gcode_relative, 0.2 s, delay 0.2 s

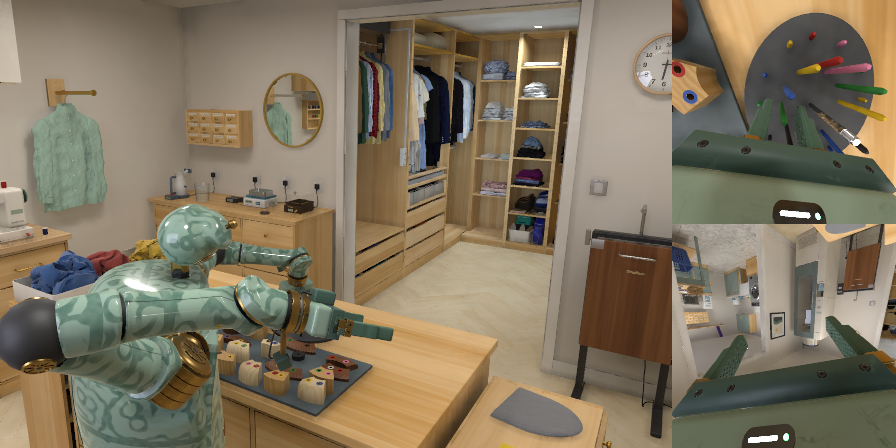R 401 -354 1296, 96 6 -29, -12 97 -21, 110. L 413 580 939, -7 24 -97, 95 31 1, 32. Base. Camera 151 -1141 1671, 23 95 -23, 97 -23 1

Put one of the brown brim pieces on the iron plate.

T2 G91 G1 X-1.9 Y-10.2 Z43.1 A-1.1 B-0.5 C1.5 S60.8
